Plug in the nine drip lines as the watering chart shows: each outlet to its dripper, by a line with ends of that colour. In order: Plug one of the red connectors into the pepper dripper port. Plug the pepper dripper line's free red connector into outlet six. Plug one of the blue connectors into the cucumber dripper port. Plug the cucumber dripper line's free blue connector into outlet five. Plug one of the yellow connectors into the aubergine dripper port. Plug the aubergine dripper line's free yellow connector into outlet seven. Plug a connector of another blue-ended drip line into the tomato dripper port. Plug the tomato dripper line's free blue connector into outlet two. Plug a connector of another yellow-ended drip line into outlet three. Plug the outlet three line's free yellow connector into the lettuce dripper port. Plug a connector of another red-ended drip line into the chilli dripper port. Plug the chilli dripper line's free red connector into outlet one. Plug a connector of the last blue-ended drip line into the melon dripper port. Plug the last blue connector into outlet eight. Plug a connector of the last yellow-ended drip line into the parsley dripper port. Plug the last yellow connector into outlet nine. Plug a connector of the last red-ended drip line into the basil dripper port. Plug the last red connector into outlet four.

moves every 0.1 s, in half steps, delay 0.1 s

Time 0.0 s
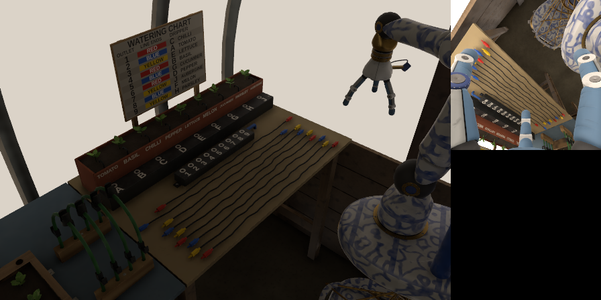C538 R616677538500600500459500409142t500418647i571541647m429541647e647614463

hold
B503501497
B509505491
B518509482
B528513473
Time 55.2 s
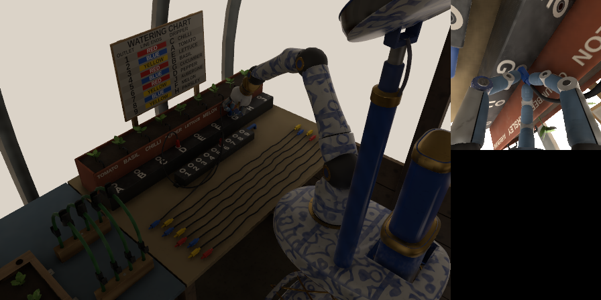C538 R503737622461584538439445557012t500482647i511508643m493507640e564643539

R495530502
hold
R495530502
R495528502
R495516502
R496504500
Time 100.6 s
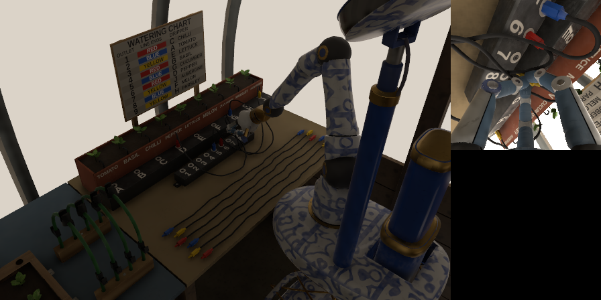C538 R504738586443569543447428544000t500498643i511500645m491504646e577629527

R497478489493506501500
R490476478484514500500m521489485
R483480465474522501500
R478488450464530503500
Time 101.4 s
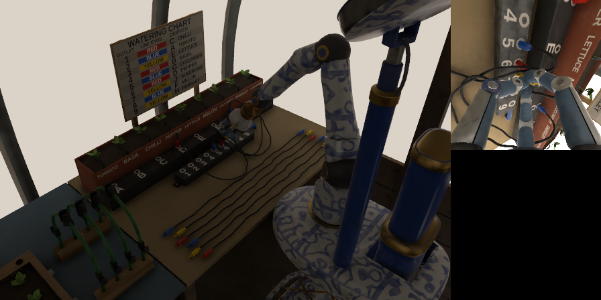C538 R498732570453582532468451581000t500498642i511500645m491505646e572622515

R470498435452538503500t500508496m517489488
R472502436452538503500t500508495m518488486
R474506437452538503500t500497504i497502502m502498501
R474512437452538503500
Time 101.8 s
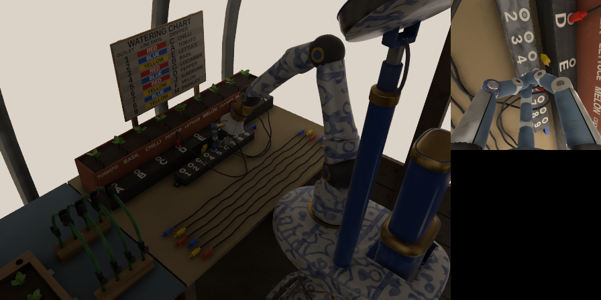C538 R491732555458590513497484599000t500498642i509501645m493505645e567622512

R473516439452538503500t500498504i496501501
R475520440451540505500t500498502i494500499
R475524440452538503500t500502499i491498496m508496496e495520536
R485516462469524503500i490498496e499516530
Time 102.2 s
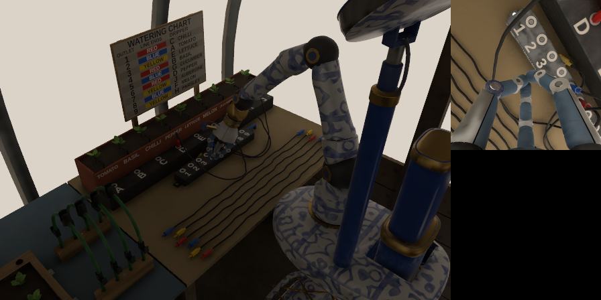C538 R485736540457590493527521594001t500496646i511503648m491505648e564624515

R495506488e502506513
R501500498i492499496
Rt500501499
R500500500500500500500
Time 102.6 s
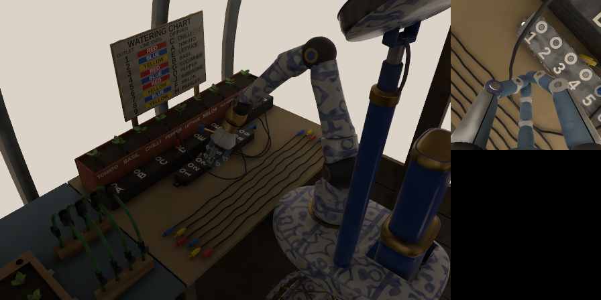C538 R483738535455588485537534587000t500497646i510503648m492505648e564626519

Rm506496496
R495508488493506501500t500496500i497501498m502499497
R490518476481516501500t500487501i505506499m494504499
R485530462469524501500t500480501i511510499m488508499
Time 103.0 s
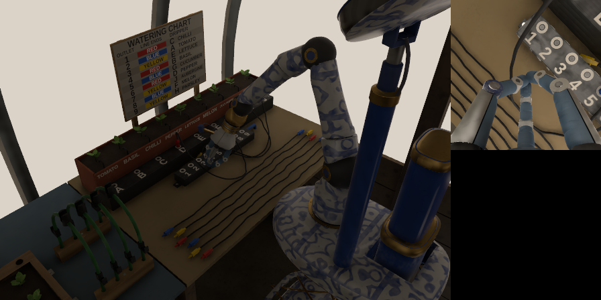C538 R483739533454587484538536585000t500496645i510503647m492505647e564626519

R480540450461532503500t500483501i512509500m487508500
R478544446457536503500
R479542444457534503500i504502500m496502500
R482536451461532503500
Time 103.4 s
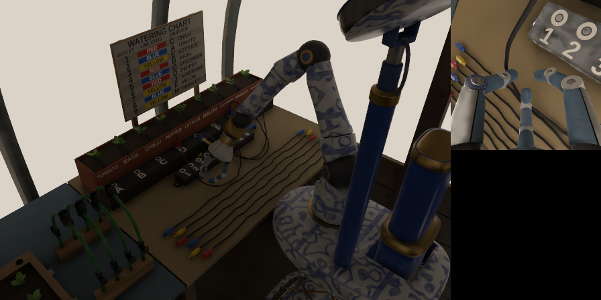C538 R479747523448581472555557561031t500477646i520512647m480512646e563634529

R488526461467528502500t500500501i499499500m500499500
R496502482478516502500t500502500i496497499m503498499
R507480499492506502500t500507498i490494496m510494496
R509476508t500511496i486492494m514492494
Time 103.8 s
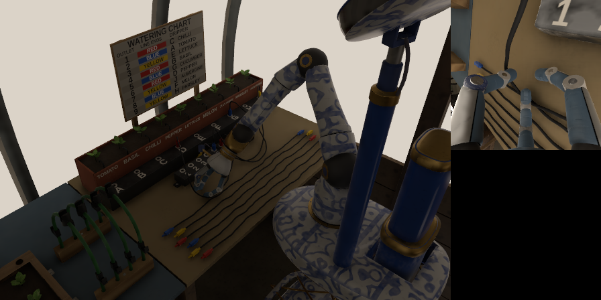C538 R476751515441572464564569534031t500476647i520512646m480512646e566644541

R507482508t500498501i503502501m497502501
R503490506t500493502
Rt500492503
Rt500497501
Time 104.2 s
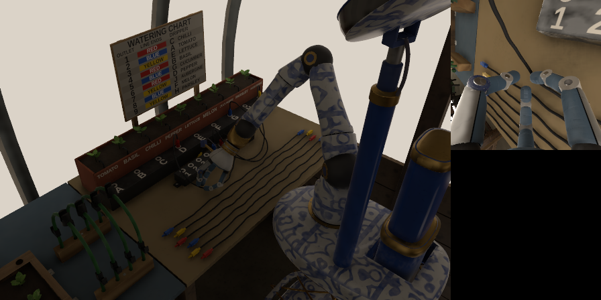C538 R477747516440572464564570533023t500479646i516509645m484510645e568641538

hold
hold
R500500500501494498500t500496499i504502500m496502500
R499500502504488498500t500494499i506503500m495503500
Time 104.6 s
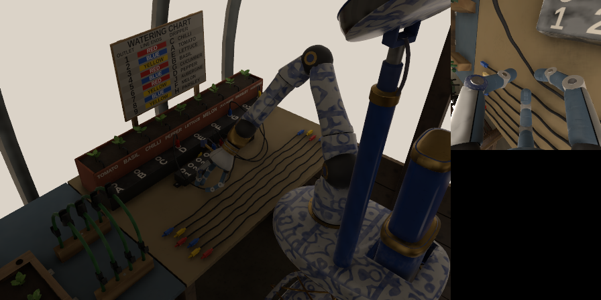C538 R477747516440572464564570533032t500476647i520512646m479512646e568641538

R497500501505478496500t500495500i505503500
R497500498507470495500
R496502500508466493500
R496500500508466493500
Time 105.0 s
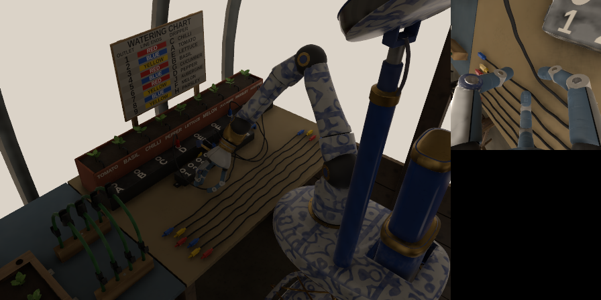C538 R477748516448575458559567546043t500470647i526515646m475515646e561639534

R497500501507474495500
R498500499505484496500
hold
R500500500500498500500
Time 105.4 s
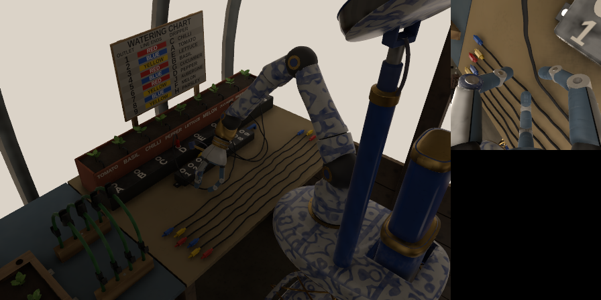C538 R477748516460579453551562560044t500470647i526515646m474515646e555638531

hold
hold
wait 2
R498500499
hold
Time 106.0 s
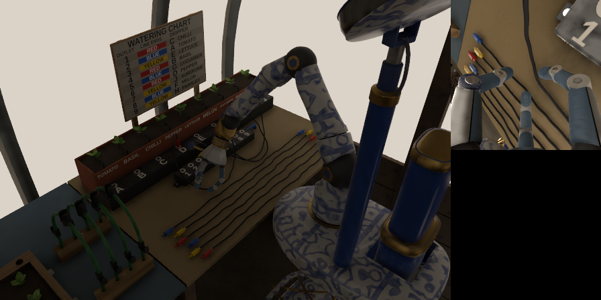C538 R477748516461579452550562560044t500470647i526515646m474515646e554638531

hold
hold
R503488499503498499500
R506476501504494500500
R510458503508488502500
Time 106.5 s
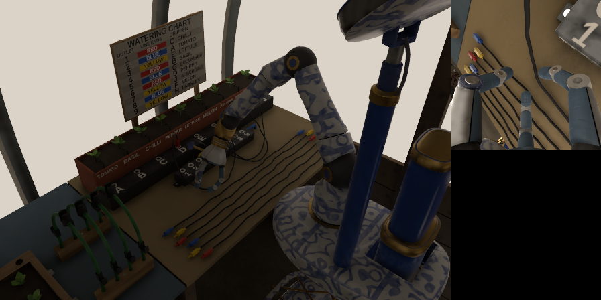C538 R477747516461579453550561561044t500470647i526515646m474515646e554638530

R514444508512482502500
R516434512520474505500
R518430522528466507500
R519436531535458508500
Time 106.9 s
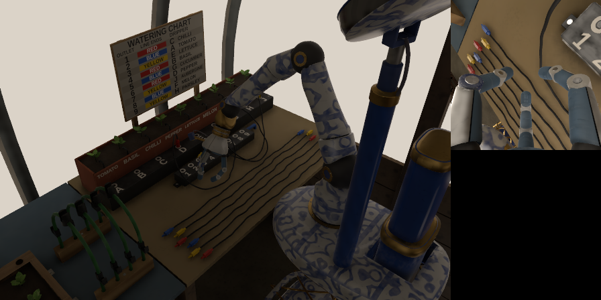C538 R480735517465583456539555574044t500470647i526515646m474515646e558630522

R518444540537454507500
R517448547540454507500
R518452549543454506500
R516458553542456503500
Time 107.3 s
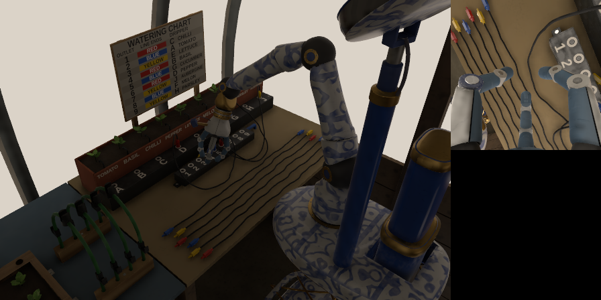C538 R484723526472591471507532594044t500470647i526515646m474515646e563623512

R512466555541456500500
R509476560539456499500e508496493
R508484562539456497500
R506490566538454494500
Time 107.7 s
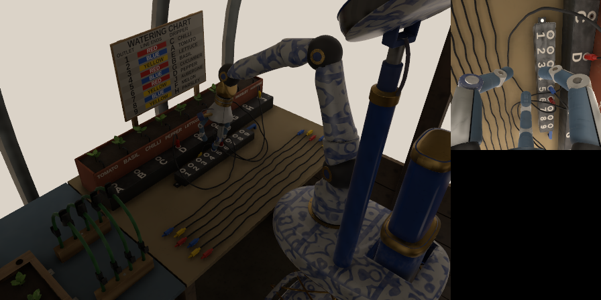C538 R487715539477597492473501596044t500470647i526515646m474515646e565620507

R504492566536454493500
R504494562532458493500
R504494550526462491500
R503496536517472494500
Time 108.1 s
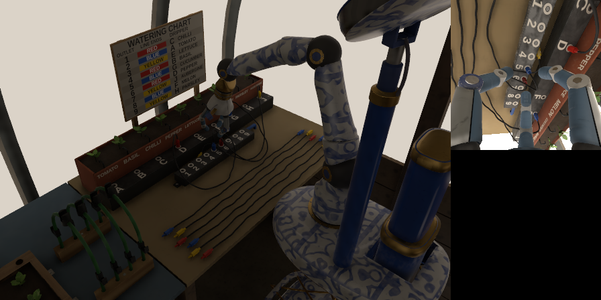C538 R488713555480597511442479578044t500470647i526515646m474515646e565621509

R501498523511482497500
R501498510507492499500
hold
R500500500500500500500
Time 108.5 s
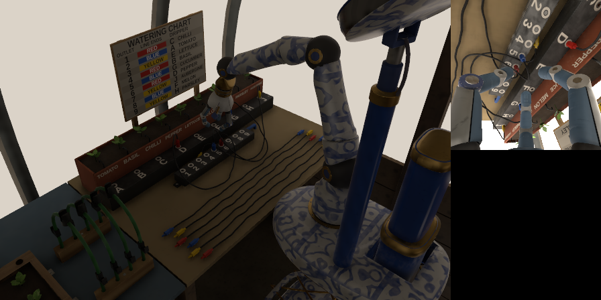C538 R489713561481597517429474566044t500470647i526515646m474515646e565621510

hold
hold
R503502499499508502500t500503500i498499500m502499500
R507508499496516502500t500505500i493496500m506496500
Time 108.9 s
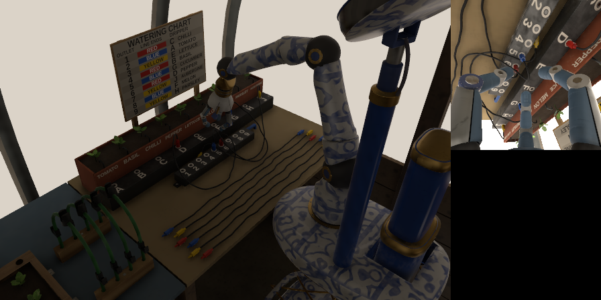C538 R489713561481597517429474566044t500470647i526515646m474515646e565622510

R510514499493528505500t500505500i492495500m508495500
R514518499491540508500t500505500i496498500m504498500
R519522499490550510500t500505500i496498500m504498500
R521526500488558509500t500502499i497498499m502499499
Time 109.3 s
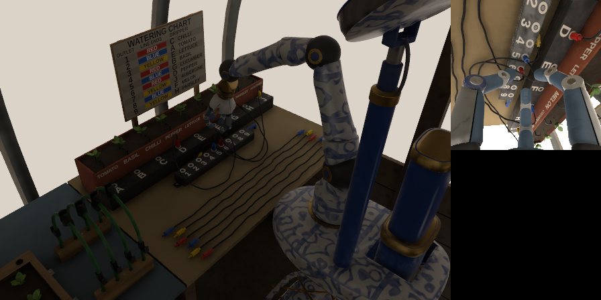C538 R491716560481597517446475580030t500476647i520511647m481511646e565621509

R521528500487560511500t500507497i490494496m510494496
R521528500487560511500t500502499i498499499m501499499
R523528499487562511500t500507498i492496497m508495497
R521528500487560511500t500498502i504502502m496502502
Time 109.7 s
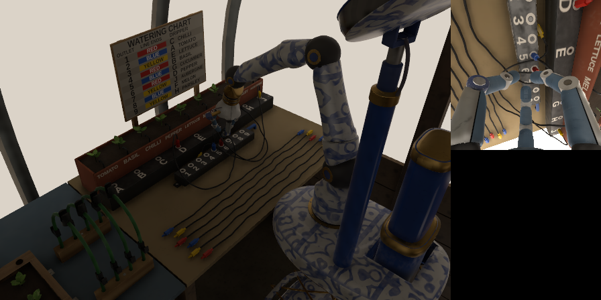C538 R495722560481597516489482598017t500482645i513508644m486508644e564621508

R521528500487558511500t500501500i497498500m502499500
R521530500487556511500t500497502i505503503m495503503
R516534500490550510500t500498501
R512538500492540507500
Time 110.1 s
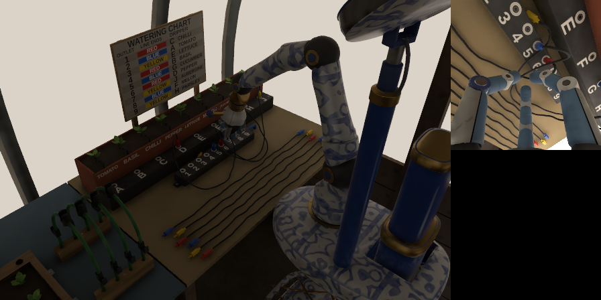C538 R500728560479597515535493593017t500482646i513508645m486508645e563621508

R507538499494526503500i502501500
R504534500496516502500e494510519
R501526498499510502500
R501518498499504502500
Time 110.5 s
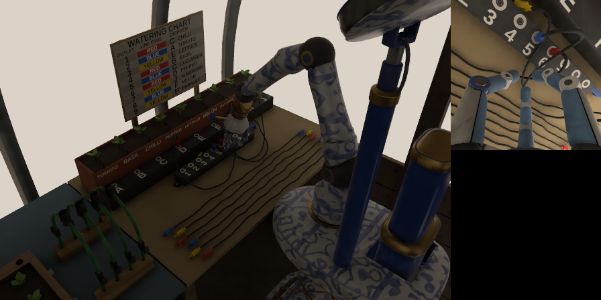C538 R502737560479597515556499583023t500480647i517510647m483510647e561623511

R500508500
R501502503500500500500
R500498500
hold
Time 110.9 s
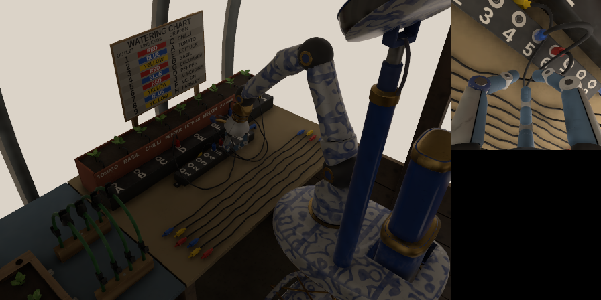C538 R502739561479597515557500582024t500480647i517510646m483510647e561624512

hold
R500500500
R499504502502498501500t500501500m501499500
R501510503502496504500t500505498i494496497m507496497
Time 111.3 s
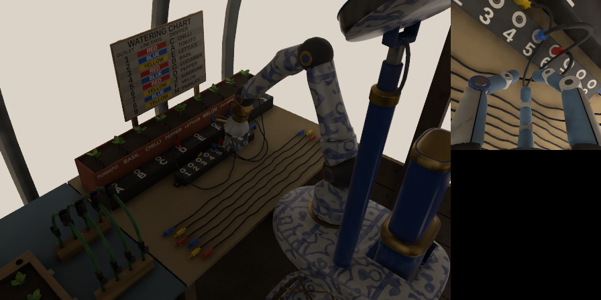C538 R502739560479597515557500582024t500480647i517510646m483510647e561623512

R500518504503494506500t500502500i498499500m502499500
R501526507505492507500t500503499i496498499m504498498
R501530507505490507500t500508496i490495495m510494494
R497528505503492506500t500501500i499500500m501499500
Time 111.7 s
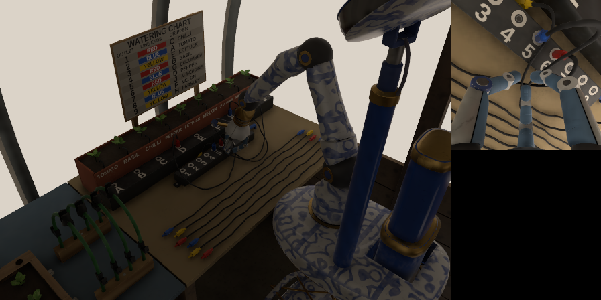C538 R502744562474595517553500585015t500484646i513508645m487508645e561625515

R495526504502496504500t500505498i494496497m506496497
R494524503t500496503i506503504m494504504
R495520504m495503503
R495514504
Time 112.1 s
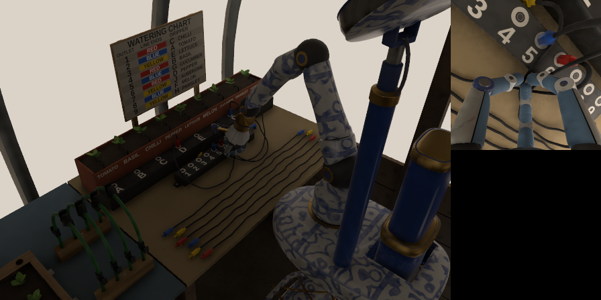C538 R500749563471594517550500587008t500486645i510506644m490505644e560628519

R496510502
Ri507504504m498501501
R497508501i509506505
Ri511506506
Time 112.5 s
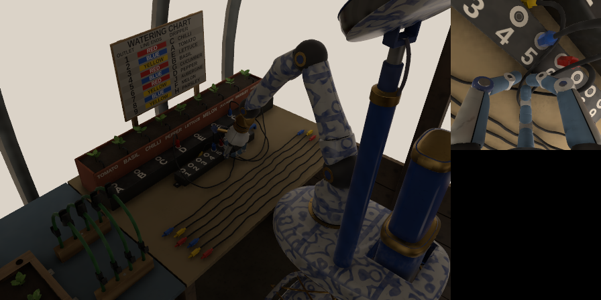C538 R500750563471594517550500586012t500484647i508505643m486508647e559628520

Ri512507506
R497504501t500505500i503502504m505497500
R499502497i502501503
R500502496t500505500i501500503
Rt500506499i499499502m506497499
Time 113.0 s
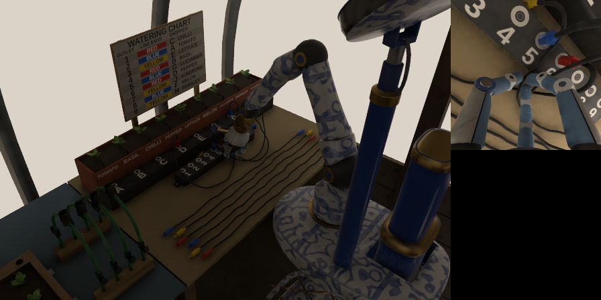C538 R500750562471594518550500586009t500487647i508505645m488507647e559628520

Rt500507499m506496499
Rt500507499i497498501m506496499
Rt500502498i501499500m507495498
Rt500507497i496497498m508495496
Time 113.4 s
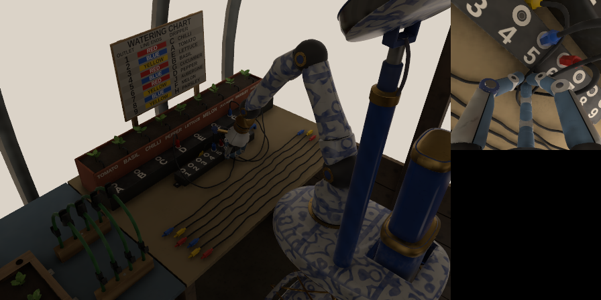C538 R500750562471594517550500586006t500488649i507505647m490506649e559628520

Rt500512494i491493494m513492492
Rt500517492i486491491m517490489
Rt500514493i488492492m514491490
Rt500510496i492494496m509493494
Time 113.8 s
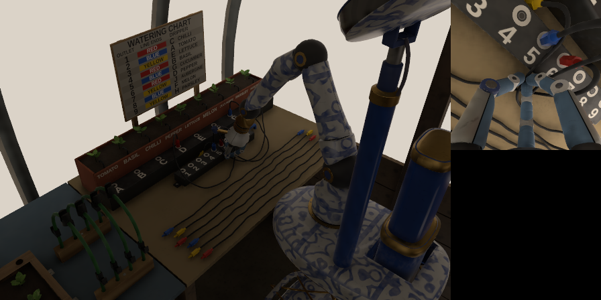C538 R500751562471594517550500586002t500490648i506505646m494506647e559628520

Rt500509496i494495497m506494496
R500498500
R502496497t500509496
R506492494
R511488493i493494496
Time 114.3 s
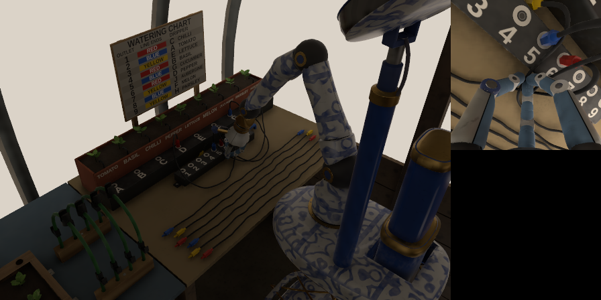C538 R500750562471594517550500586002t500489648i507506647m495506647e559628519

R515484490
R517480487m506493495
R520478486t500510495i492494495m507493495
R523480483
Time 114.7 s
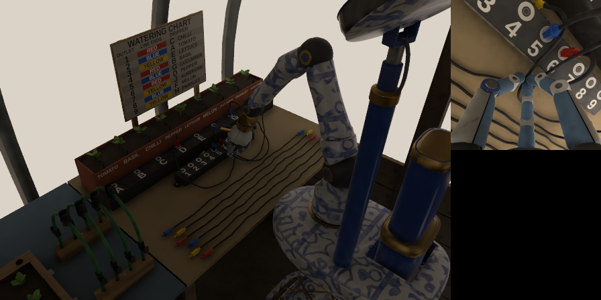C538 R503747560471594517550500586002t500489648i507506647m495506647e562625516

R524482482m507492495
R524482482
R524482482t500511495i491493495m508492495
R527482481i491493494m508492494
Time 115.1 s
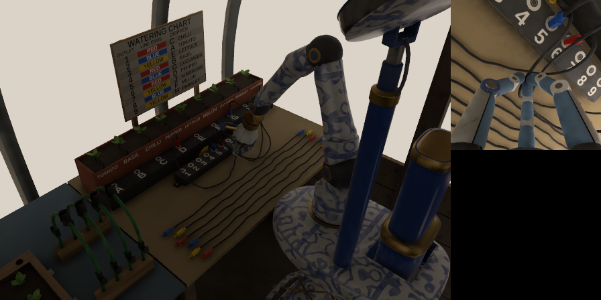C538 R509742556471594518550500586002t500490648i507506647m495506647e567621511

R527482481
R525484480i490493494m509492494
R526484483
R526482483t500512494m509491493
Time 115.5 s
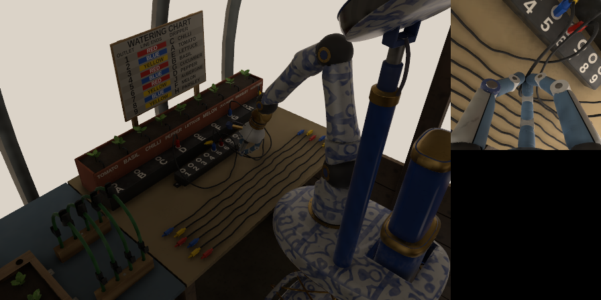C538 R514739551471594518550499586002t500490648i507506647m495506647e572618505

R524484482i490492493
R521486484i489492493m510491493
R516488488
R511492493
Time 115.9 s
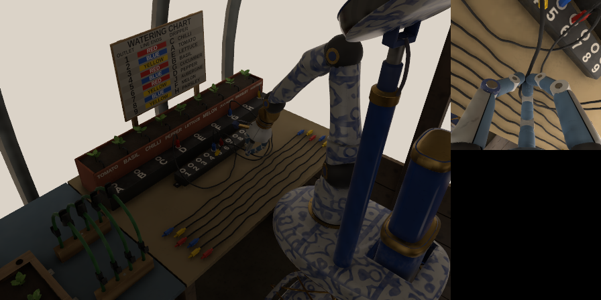C538 R520735548471594518550499586002t500490648i507505647m495506647e576615498

R506496494t500513494
Ri488492492m511490492
Rt500513493
R501500503499500502500i488491492
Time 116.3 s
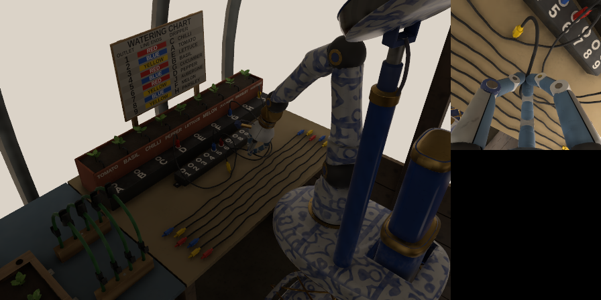C538 R521734546471594517550499586002t500490648i507506647m495506647e576615495

Rt500513493
R500500500i487491492m512490492
Rt500514493m512489491
Ri487491491
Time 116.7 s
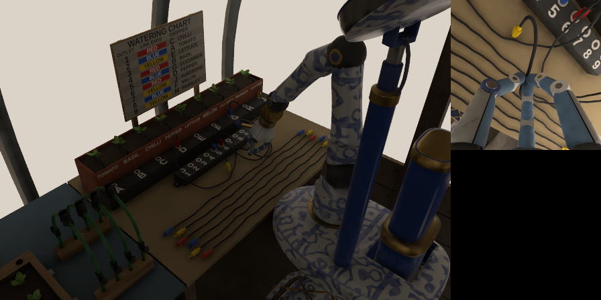C538 R521734547470594517550500586002t500490648i507505647m496506647e577615495

hold
Ri486490491m513489491
R498496499500498500500t500514492
R496492500500496500500
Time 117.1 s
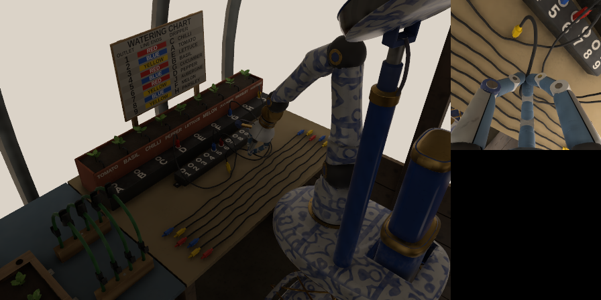C538 R521734546470594517550500586001t500490648i506505647m496506647e577615495

R488488500499492497500m513489490
R481484501499488497500
R473482499499482497500
R464484495499478497500
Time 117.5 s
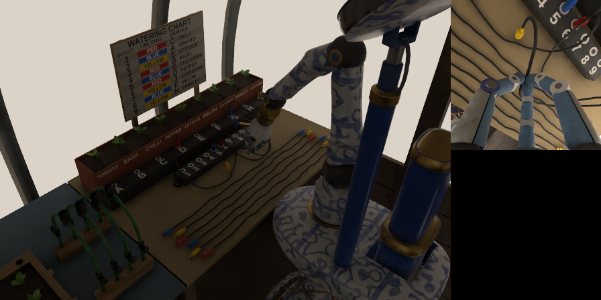C538 R519732546471594515545500589001t500490648i507505647m496506647e576615495

R456490496498478496500e495508529
R452496496498476496500e492510539
R454500497499478497500e486512536
R459506495499480497500
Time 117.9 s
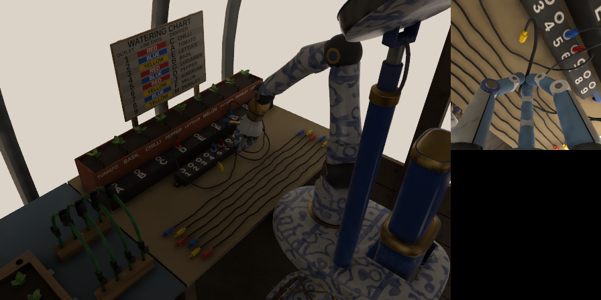C538 R510729545471595509528500596001t500490648i507505647m496506647e575616500

R471512498499484497500
R484520500498490499500
R495526502498494499500
R506528506501496498500
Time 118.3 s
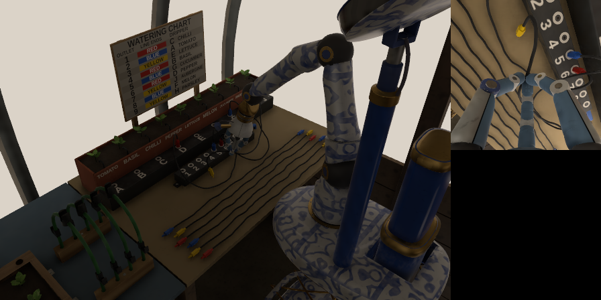C538 R503732544473596504516500599001t500490648i506505647m496506647e572619507

R516528509500498496500
R524530511499498493500
R527528513499498493500
R529526514500496491500
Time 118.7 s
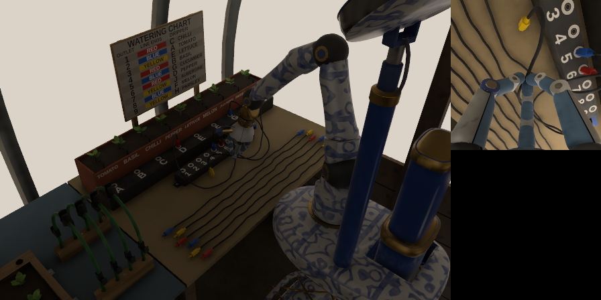C538 R506739546476597503514500599001t500490648i507505647m496506647e570621512

R531526515500496491500
R530526512499496490500
R530524512499496490500
R529520514500496491500
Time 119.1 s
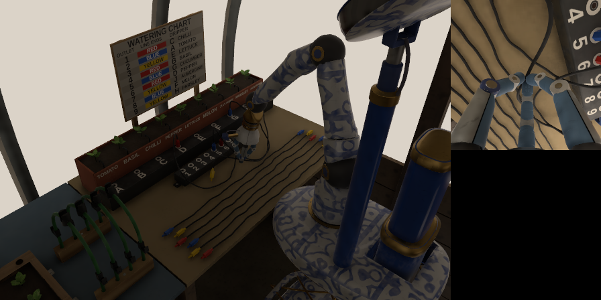C538 R513745549482598502511500599001t500490648i507505647m496506647e569623516

R532520513500496491500
R530520512498496492500
R528518511498496492500
R524516511499496493500
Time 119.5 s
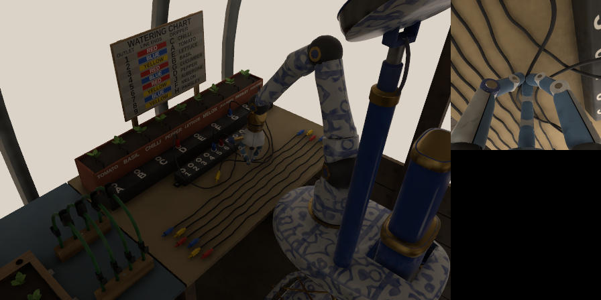C538 R520750552489599501508500600001t500490648i507505647m496506647e569625520

R518512508501498494500
R511508504500498496500
R506504501
R503502502
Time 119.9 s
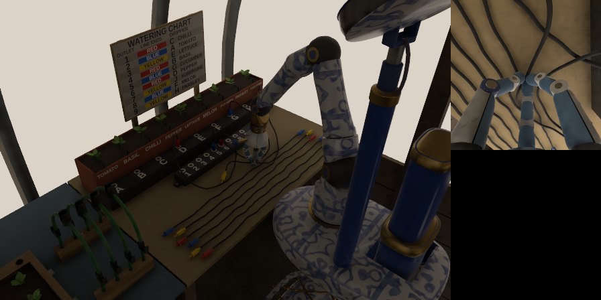C538 R524753554493600500505500600001t500490648i507505647m496506647e568627522

hold
hold
hold
hold
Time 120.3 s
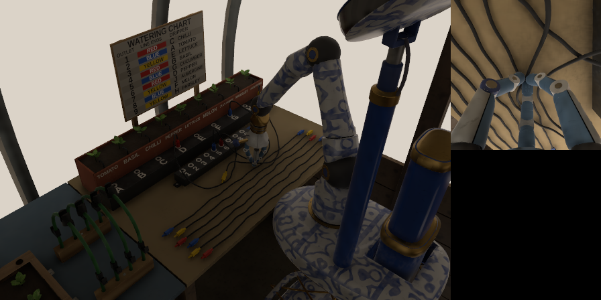C538 R524753554493600500505500600001t500490648i507505647m496506647e568627522

hold
hold
hold
hold
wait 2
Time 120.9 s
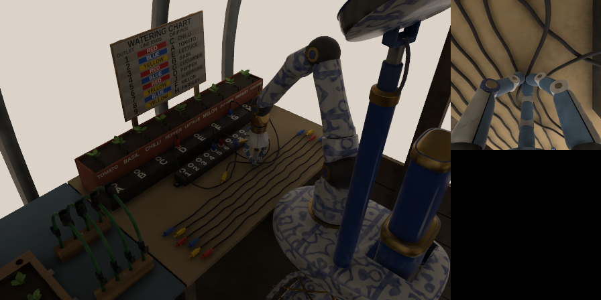C538 R524753554493600500505500600001t500490648i507505647m496506647e568627522

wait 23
Rt500513493i488492492m511490492
Rt500502496i498498496m500497496
Rt500488498i512506499m486505499
Rt500481499i519510500m479509500
Rt500481500i520511502m477510502
Rt500489500i512507501m486507501
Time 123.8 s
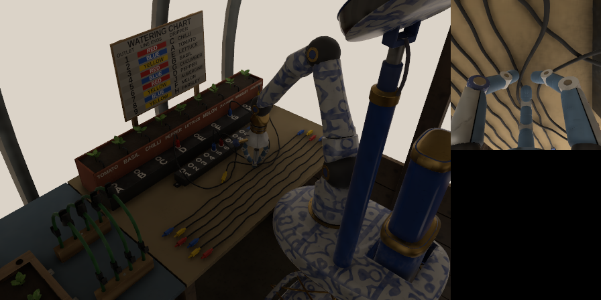C538 R524753554493600500505500600028t500476646i518511646m483511646e568627522

Rt500497500i505503500m495503500
Ri501500500m499501500
hold
Rt500501500
